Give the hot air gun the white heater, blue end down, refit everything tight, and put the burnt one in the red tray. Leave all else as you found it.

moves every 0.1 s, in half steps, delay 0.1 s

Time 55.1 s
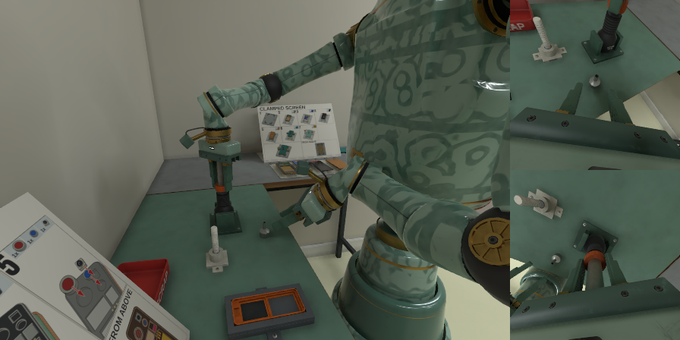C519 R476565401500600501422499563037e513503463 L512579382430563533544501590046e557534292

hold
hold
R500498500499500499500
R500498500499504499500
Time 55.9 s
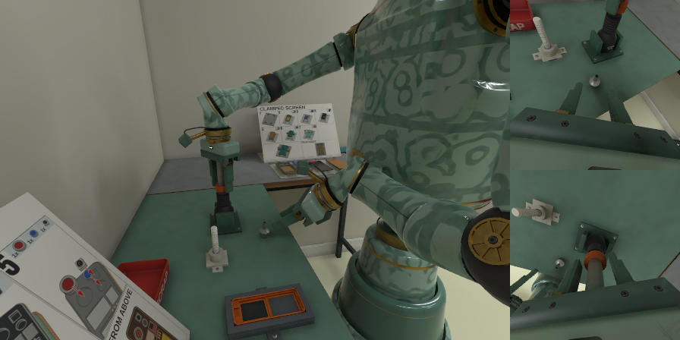C519 R477565401500600500452500588050e513502464 L512579382430563533544501590046e557534292

R500498500501612501500
R500498500503614500500
R500500500501614499500e493484498
R500500500500614500500
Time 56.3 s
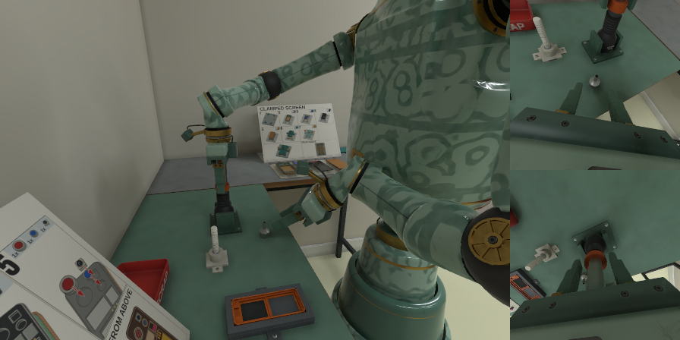C519 R477565401500600501521499598050e512499464 L512579382430563533544501590046e557534292

R500498500500616500500
R501498501500614500500
R500498500500614500500
R500500500501614499500
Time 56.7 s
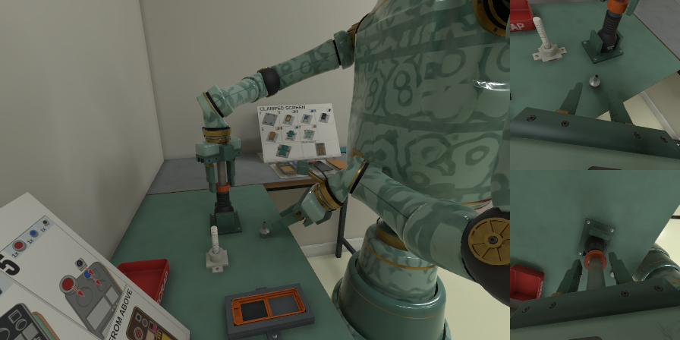C519 R476565402500600500586500551050e511497464 L512579382430563533544501590046e557534292

R500500500501614499500
R501500501500614500500
R501498501500614500500
R501498501500614500500
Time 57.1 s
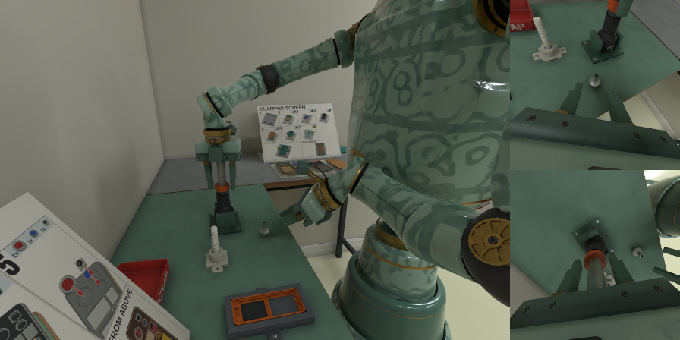C519 R476565402500600500592500461050e510495464 L512579382430563533544501590046e557534292

R500498500501614499500
R501500499501614499500
R501498499500614500500
R501498501500614500500
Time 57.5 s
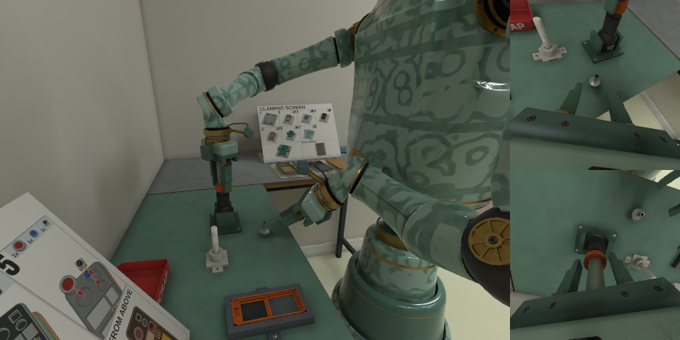C519 R476565402500600500543500410050e509492464 L512579382430563533544501590046e557534292

R501498501500614500500
R503500500500614500500
R501500499500614500500e493480495
R500498500500612500500
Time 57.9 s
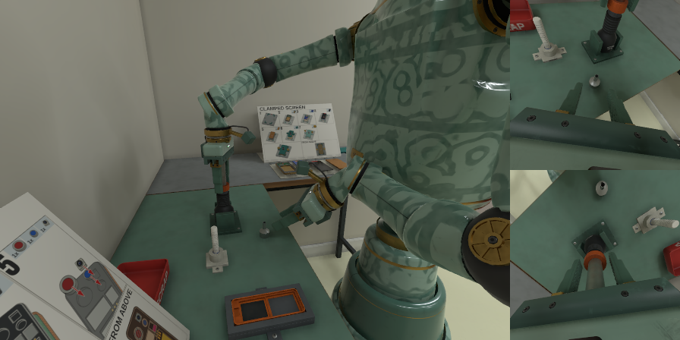C519 R477565402499600500462500407050e508489464 L512579382430563533544501590046e557535292

R500498500500598500500
R503498500500578500500
R503500500500546500500
hold
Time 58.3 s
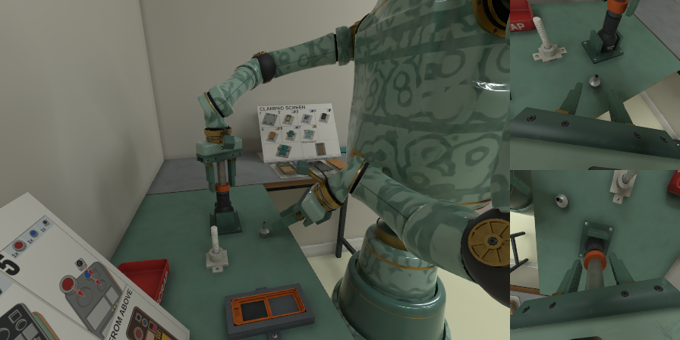C519 R477565402499600500414499449050e507486463 L512579382430563533544501590046e557535292

hold
hold
R500498500500500500460
R500498500500500500460
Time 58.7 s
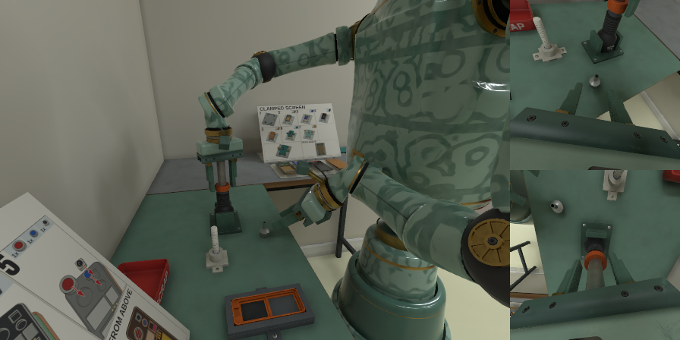C519 R476565402499600500412499452038e507486463 L512579382430563533544501590046e557535292

R500500500500500500460
R503500500500500500490
R503500500500484500490
R503500500500458500490
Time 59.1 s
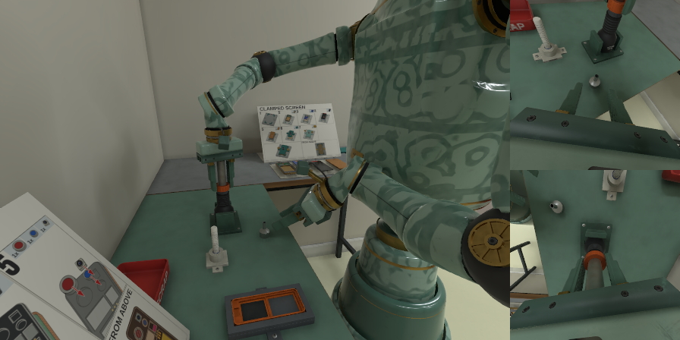C519 R476565402499600500414499449038e507486463 L512579382430563533544501590046e557535292

R503500500500430500500
R501498501500410500500
R500498500500398500500
R500498500500394500500
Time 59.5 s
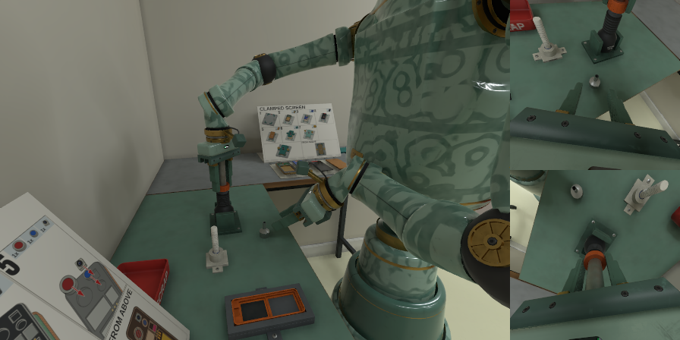C519 R476565402499600500459500409038e508489464 L512579382430563533544501590046e557535292

R500498500500392500500
R500498500500392500500
R500498500500394500500
R500498500499394499500
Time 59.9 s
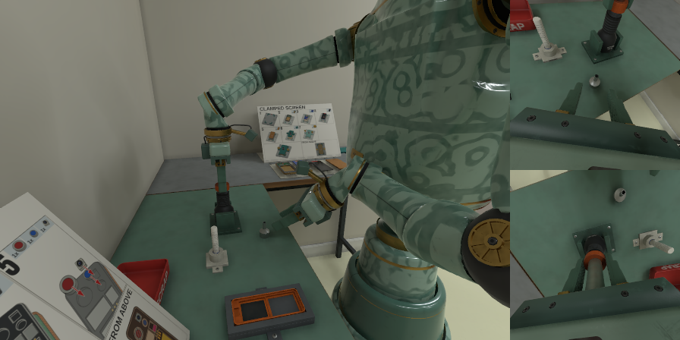C519 R476565402500600500534500406038e509492464 L512579382430563533544501590046e557535292

R500498500499394499500
R500498500497394500500
R500498500497394500500
R500498500499394499500
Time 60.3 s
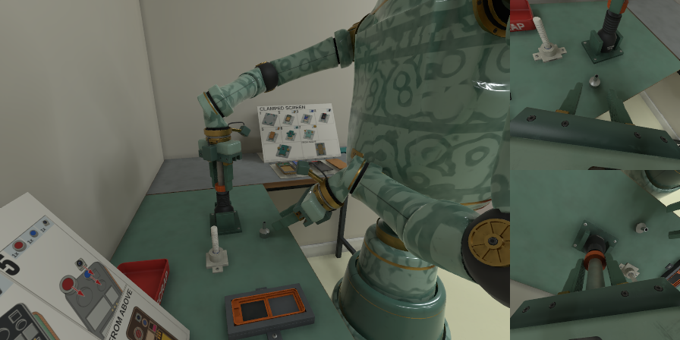C519 R476565402500600500590500456038e510494464 L512579382430563533544501590046e557535292

R499498499499394499500
R500498497499394499500
R500498497499394499500
R501498499499394499500
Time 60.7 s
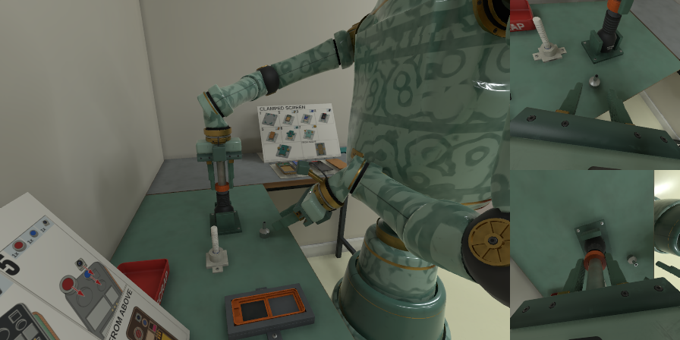C519 R476565402500600500595500531038e511497464 L512579382430563533544501590046e557535292

R501498499499394499500
R501498499499392499500
R501498499499392499500
R501496499500394500500
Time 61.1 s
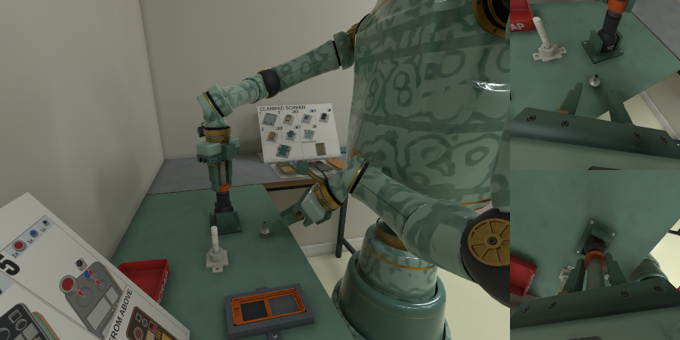C519 R476565402500600500537500593038e512499464 L512579382430563533544501590046e557535292

R501496499500394500500
R501496499500394500500e501502499
R501496499500394500500
R501496499499394499500
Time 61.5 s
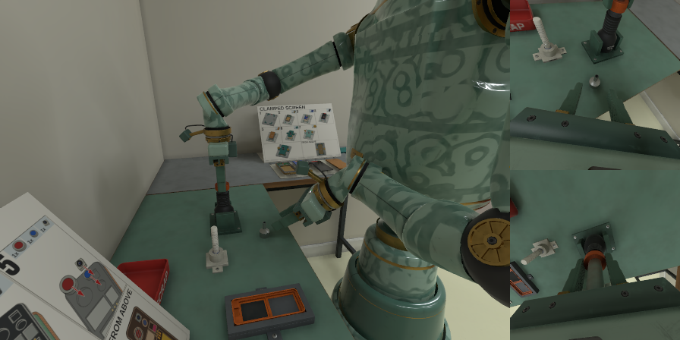C519 R476565402500600501471499596038e512501464 L512579382430563533544501590046e557534292

R501496499499402499500
R501496499500416500500
R501496499499440501500
hold
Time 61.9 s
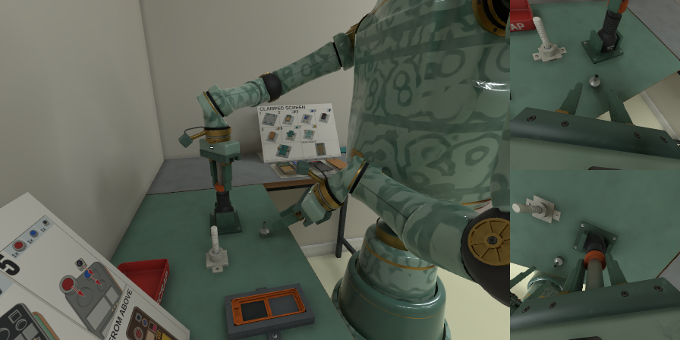C519 R476565402500600501421499561038e513502464 L512579382430563533544501590046e557535292

R503496500499492499500
hold
hold
hold
R501496499500502500513
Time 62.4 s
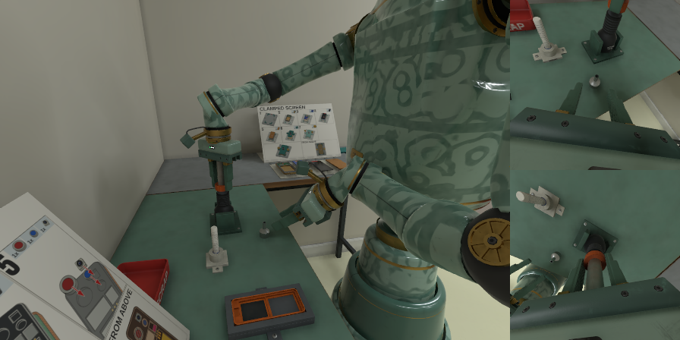C519 R476565402500600501420499560038e513502464 L512579382430563533544501590046e557535292

hold
R501498501499500499500
R501500501
R501500501500514500500
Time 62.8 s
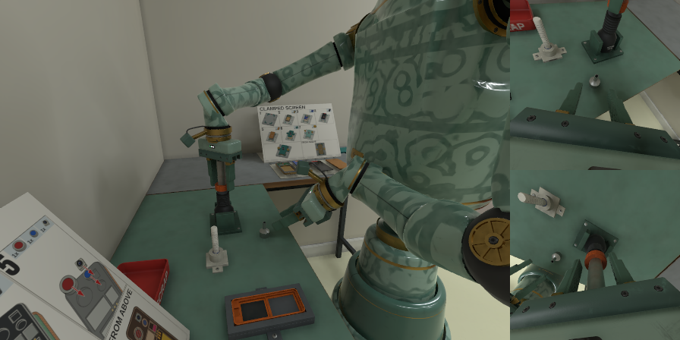C519 R477564401500600500420500560051e513502464 L512579382430563533544501590046e557535292

R500500500500542500500
R500500500500570500500
R500500500500592500500
R500500500500602500500
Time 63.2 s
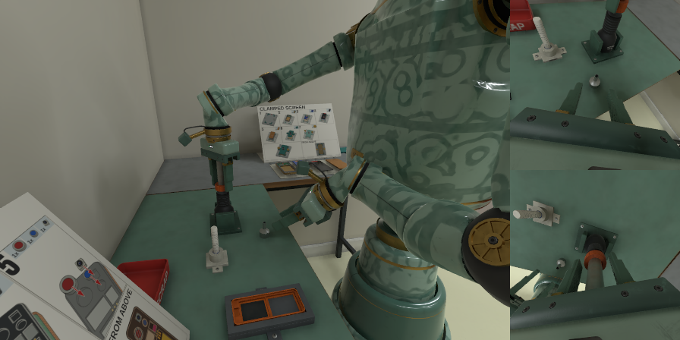C519 R476564401500600500455500589051e513501464 L512579382430563533544501590046e557535292

R500498500501606499500
R500498500501606499500
R501500499501606499500
R501500501500606500500
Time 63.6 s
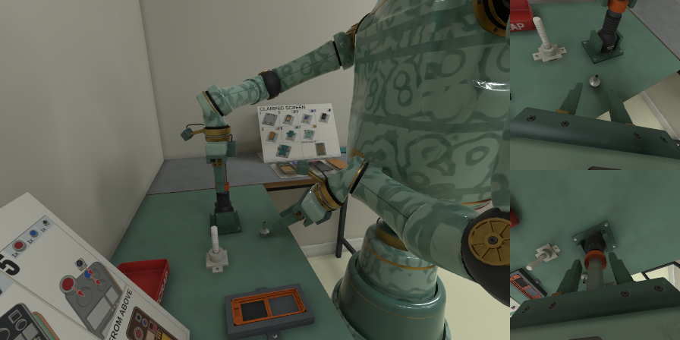C519 R476564401501600500520500598051e512499464 L512579382430563533544501590046e557535292

R500498500501606501500
R501500501503606500500
R500500500501606499500
R500498500500606500500
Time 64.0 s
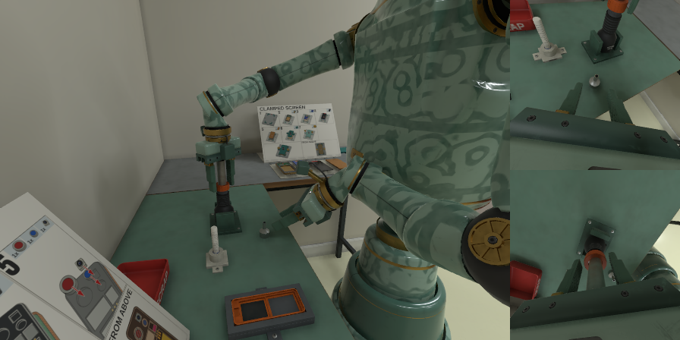C519 R476564402500600500583499556051e511497464 L512579382430563533544501590046e557535292

R500498500500606500500
R501500501500606500500
R501500501500606500500
R500498500500606500500
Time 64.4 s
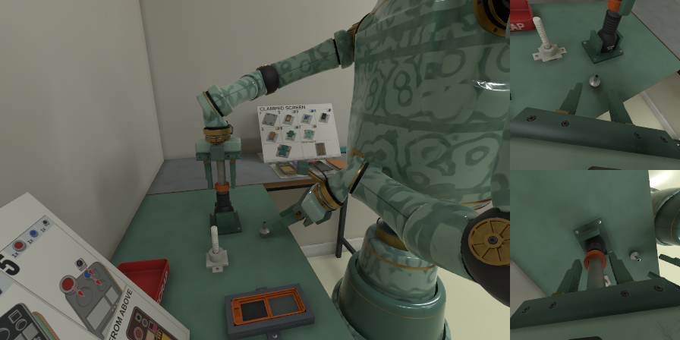C519 R476565402500600500598500483051e510495464 L512579382430563533544501590046e557535292

R501498499500606500500
R503500500501606499500
R501500501501606499500e493480495
R500500500500606500500
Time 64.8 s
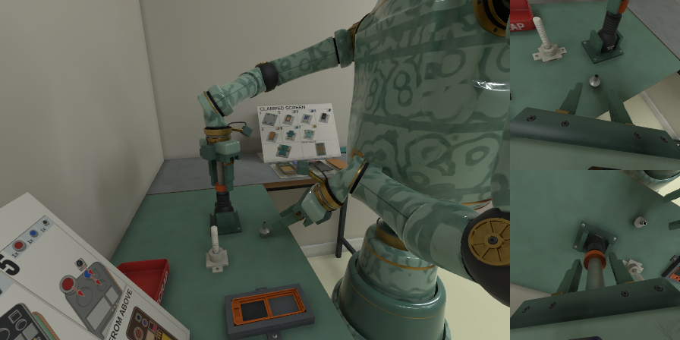C519 R477565402500600500558500419051e509492464 L512579382430563533544501590046e557534292

R500498500500606500500
R503498500500606500500
R501498499500608500500
R501500499500606500500
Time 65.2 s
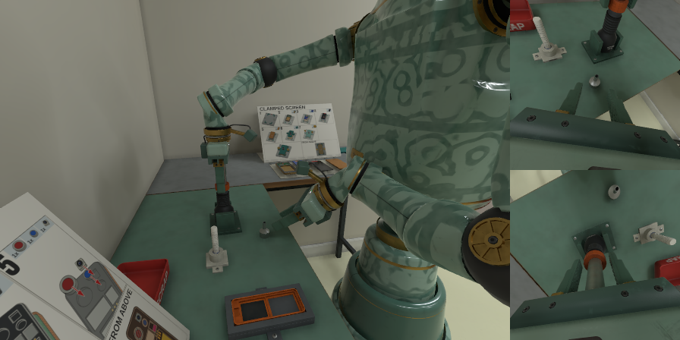C519 R476564402500600500485500401051e508489464 L512579382430563533544501590046e557534292

R501500499500606500500
R501500501500598500500
R500498500500584500500
R503498500500558500500
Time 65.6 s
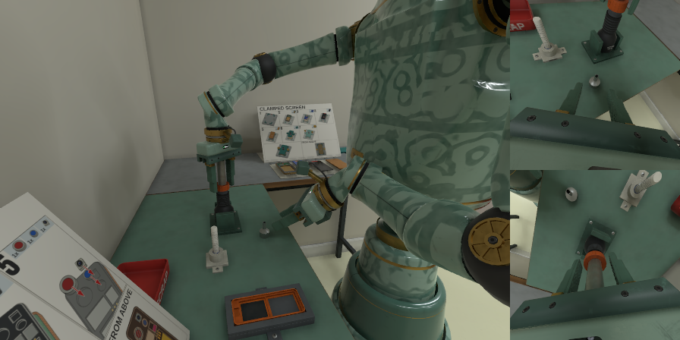C519 R476565402499600500423500436051e508486463 L512579382430563533544501590046e557534292

R501498499500528500500
hold
hold
hold
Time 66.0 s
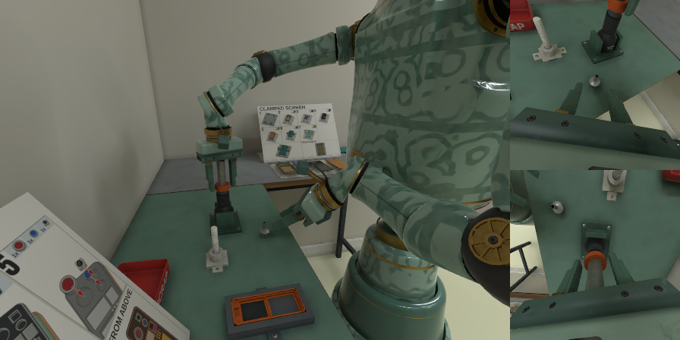C519 R477565402500600500412500452051e507486463 L512579382430563533544501590046e557534292

R501500501500500500460
R501500501500500500460
R500498500500500500460
R503498500500500500490
R503498500500484500490
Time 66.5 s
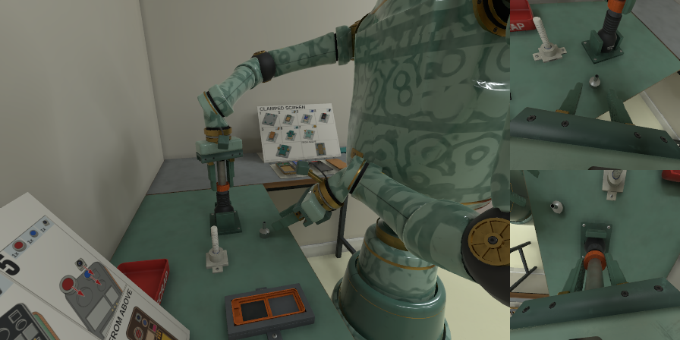C519 R476565402500600500412500453037e507486463 L512579382430563533544501590046e557534292

R503498500500458500490
R503498500500430500500
R500498500500408500500
R500498500500398500500
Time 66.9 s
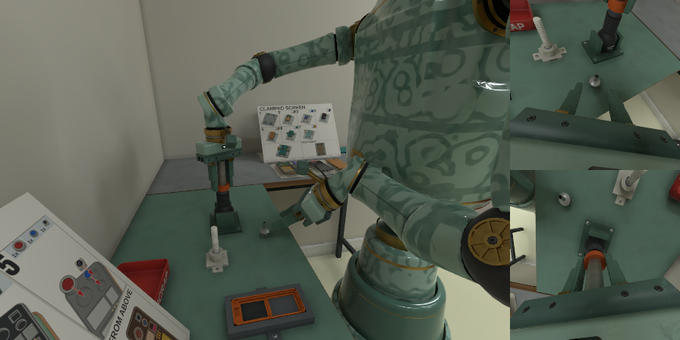C519 R476565402500600500442500419037e508488463 L512579382430563533544501590046e557534292

R500498500499394501500
R500498500497394500500
R500498500499394499500
R500498500499394501500
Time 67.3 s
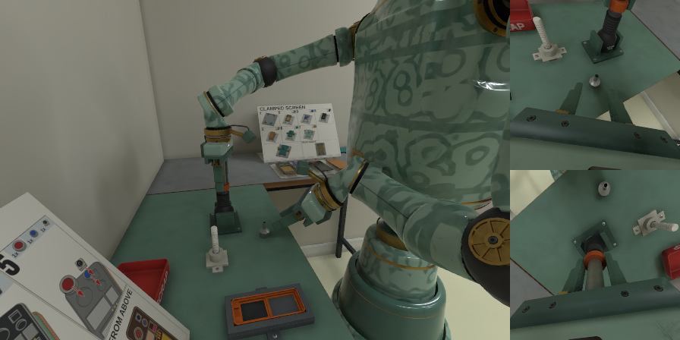C519 R476565402500600500505500400037e509491464 L512579382430563533544501590046e557534292

R500498500499394501500
R500498500497394500500
R500498500499394499500
R500498500499394499500
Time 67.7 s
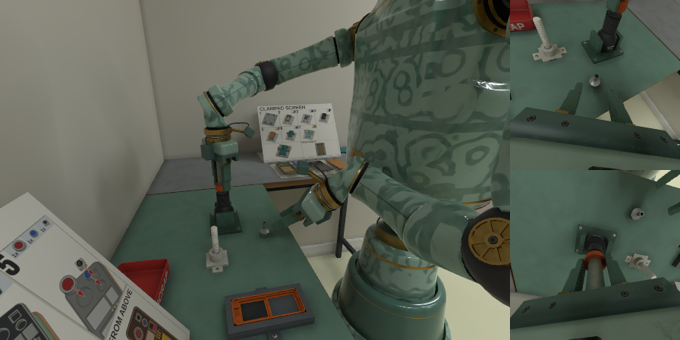C519 R476564402500600500573500432037e510494464 L512579382430563533544501590046e557534292

R500496500497394500500
R499496499497394500500
R500496497499394499500
R500496497499392499500
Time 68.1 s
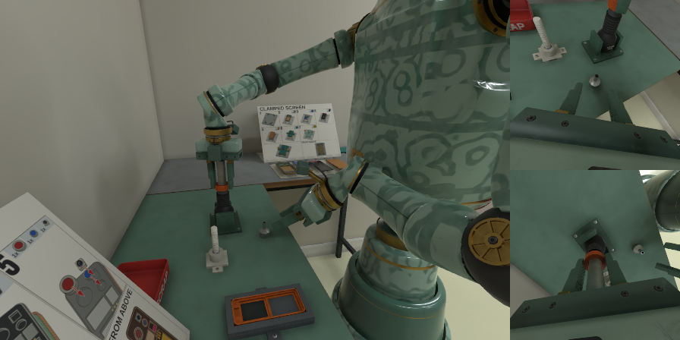C519 R476564402500600500600500502037e511496464 L512579382430563533544501590046e557534292

R501496499499392499500
R501496499499394499500
R501496499499394499500
R501496499500394500500
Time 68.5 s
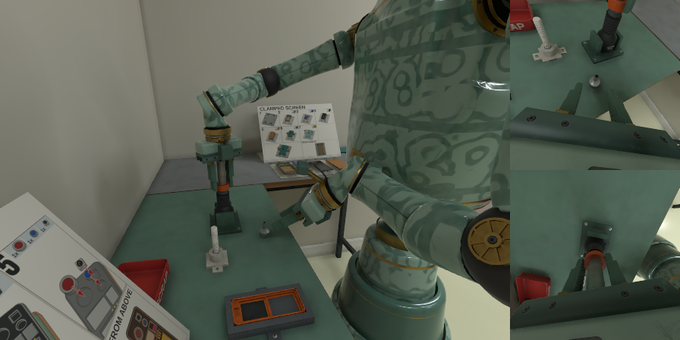C519 R476564402500600500570500571037e512499464 L512579382430563533544501590046e557534292

R501496499500394500500
R501496499500392500500
R501496499500392500500
R501496499499394499500
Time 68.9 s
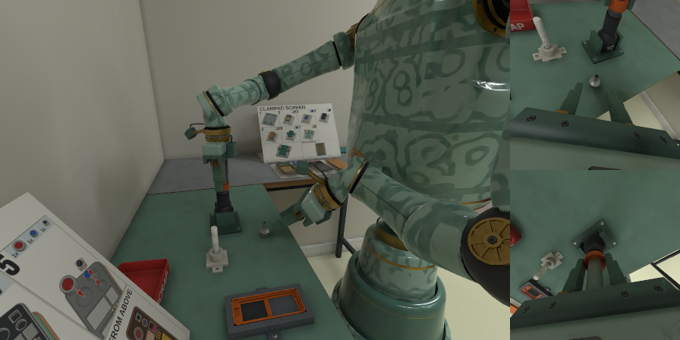C519 R476564402500600501490499600037e512501464 L512579382430563533544501590046e557534292

R501496499499394499500
R501496499499402501500
R503498500499416501500
R503500500500442500500
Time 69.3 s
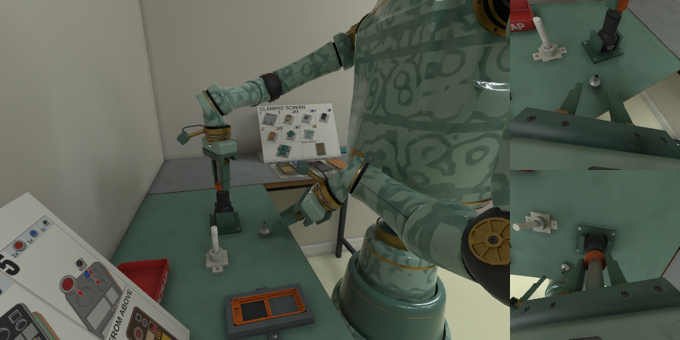C519 R476564401500600500433500574037e513503464 L512579382430563533544501590046e557534292

R501500501500472500500
hold
R500500500500500500500
hold
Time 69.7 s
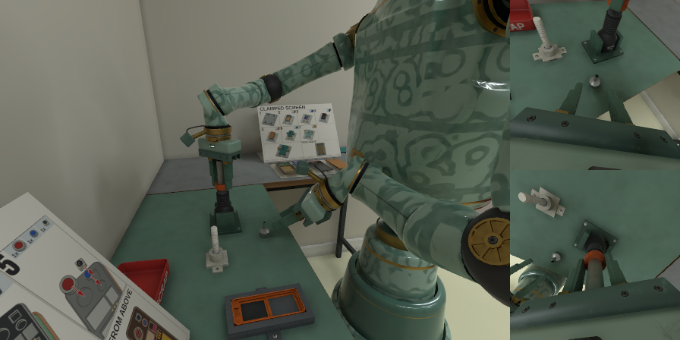C519 R477564401500600500420500560037e513503464 L512579382430563533544501590046e557534292

hold
R503498500500500500510
R503498500500500500507
hold
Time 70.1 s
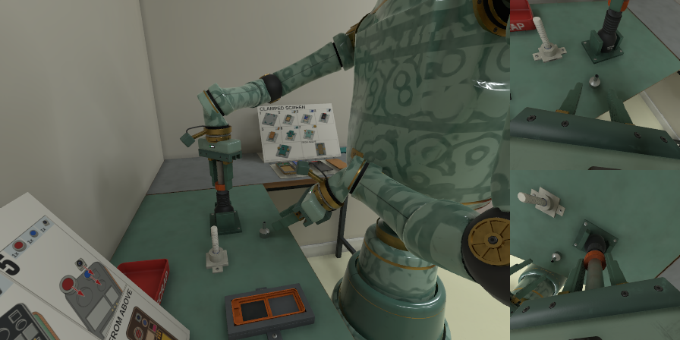C519 R477564402500600500420500560037e513503464 L512579382430563533544501590046e557534292

hold
hold
hold
hold
hold
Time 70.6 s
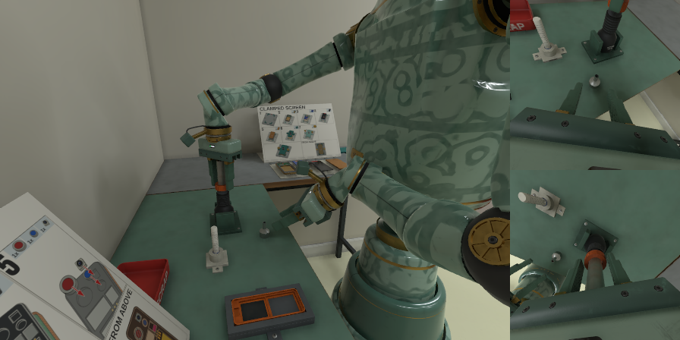C519 R477564401500600500420500560044e513503464 L512579382430563533544501590046e557534292

R500496500
R500490500
R500486500
R500486500
R500488500
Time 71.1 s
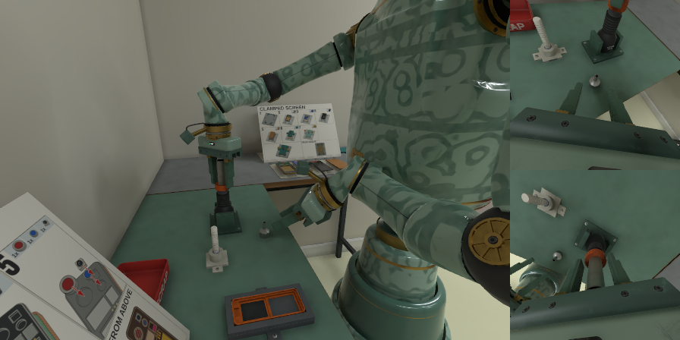C519 R477562401500600500420500560044e513502464 L512579382430563533544501590046e557534292

hold
hold
hold
R501500501500500500493 L500500500500500500493
hold
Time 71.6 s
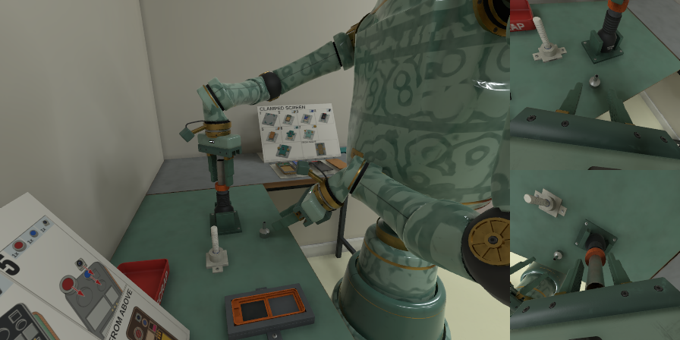C519 R477561401500600500420500560044e513501464 L512579382430563533544501590046e557534292

R500498500500500500493
R500498500
R500498500500500500493
hold
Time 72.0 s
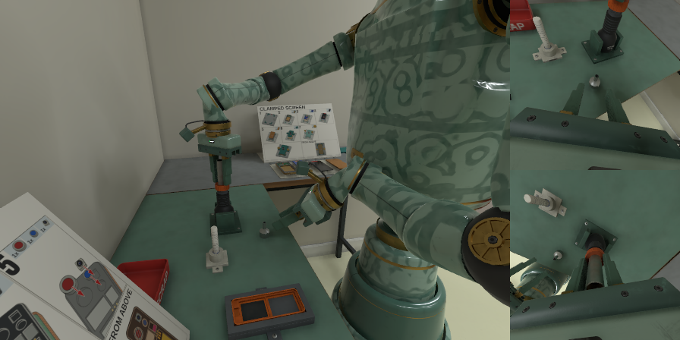C519 R477561401500600500420500560023e513501464 L512579382430563533544501590039e557534292

R500500500500500500493
hold
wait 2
R500498500
R500494500
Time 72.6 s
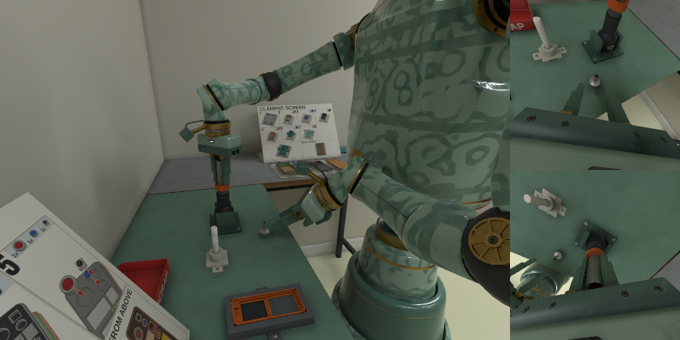C519 R476561401500600500420500560022e513501464 L512579382430563533544501590039e557534292

R500480500
R501464501
R503448500 L496492504
R500436500 L484480509
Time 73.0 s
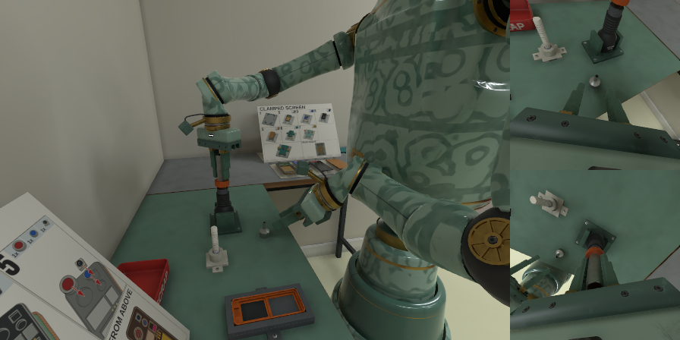C519 R477552402500600500420500560022e511497465 L511578382430563533544501590039e557534292

R500430500 L465460521
R500432503 L445440532
R496440520 L433426540
R488456543 L430420542
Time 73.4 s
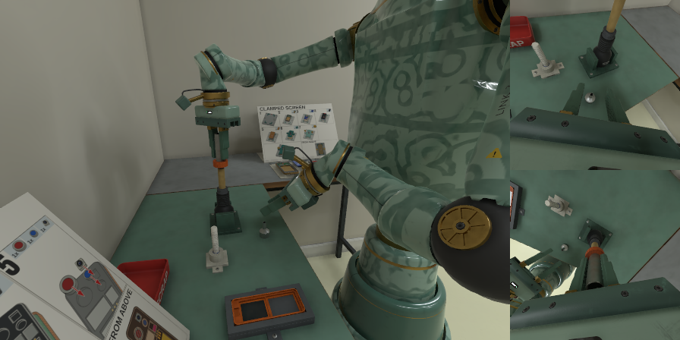C519 R476539404500600500420499561022e509489468 L500566389430563533544501590039e549533298

R482474571 L429420541
R475490594 L429420541
R472498605 L441432536
R475502605 L456450527
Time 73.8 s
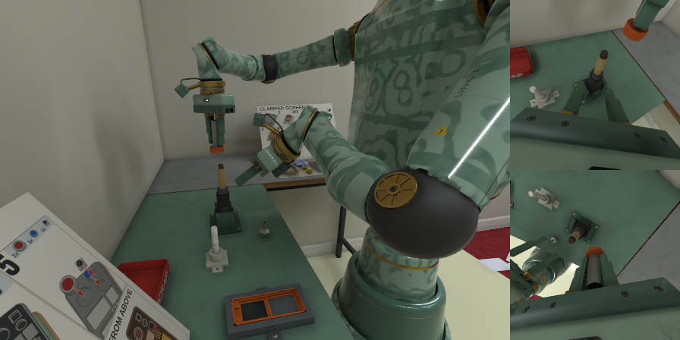C519 R471537421500600500420500560022e513487480 L487552396430564533544501590039e538529307

R479502590 L475470515
R485500563 L491486505
R492500535
hold
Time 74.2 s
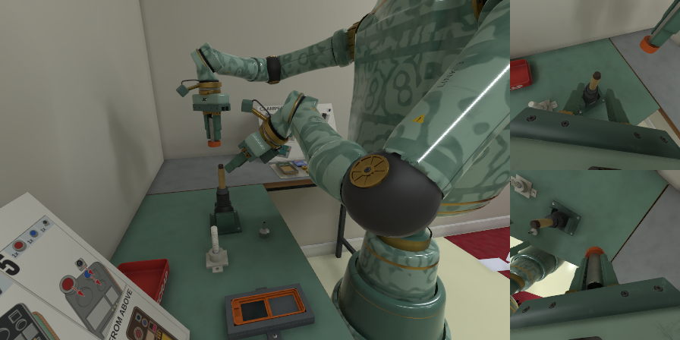C519 R468538435500600500420500560022e517488488 L484548398430564533544501590039e535527310

hold
R501498499
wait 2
L493506504
L481516509
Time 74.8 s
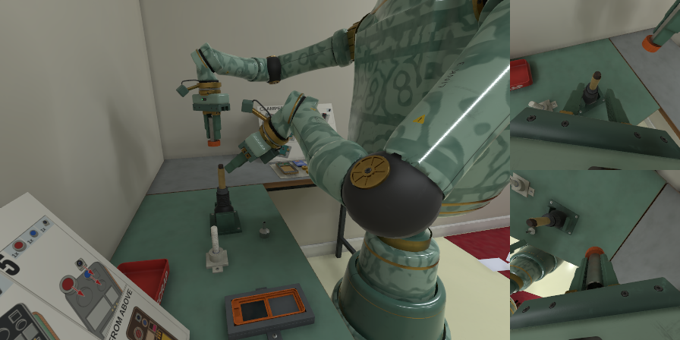C519 R468538435500600500420500560022e518487488 L484549398430563533544501590039e535527310

L470526514
L464532520
L467530517
L474522513
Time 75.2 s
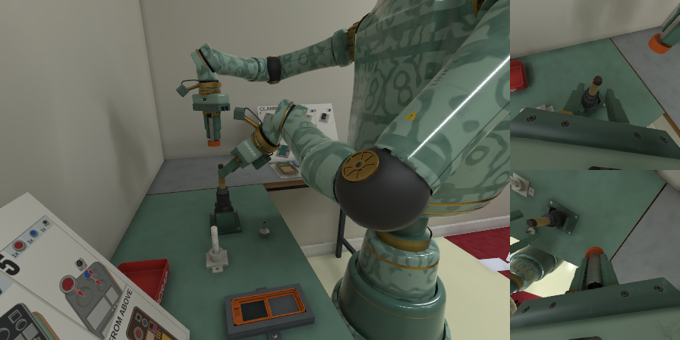C519 R468538435500600500420500560022e517487488 L477554401430564533543501590039e533526313

L483514508
L490510504
L496504501
hold
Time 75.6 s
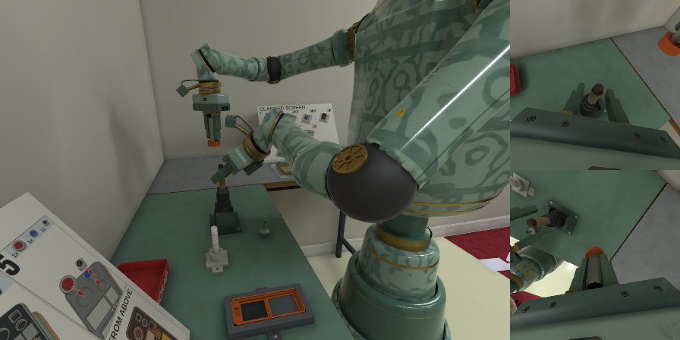C519 R468538435500600500420500560022e517487488 L474557403430564533544501590039e532526315

hold
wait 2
L501500501500500500495
hold
L500500500500500500495
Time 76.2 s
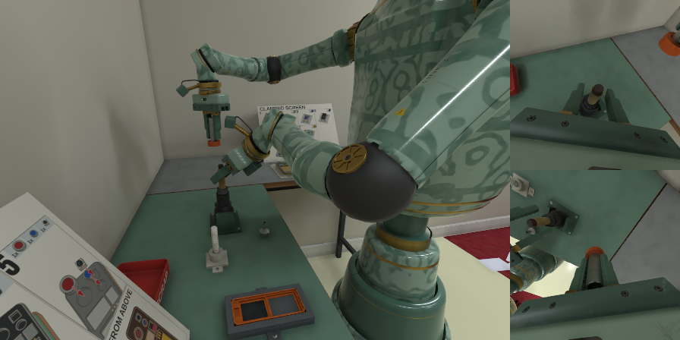C519 R468538435500600500420500560022e518487488 L474557403430563533544501590034e532526315

hold
L501498499500500500495
hold
L500498500500500500495
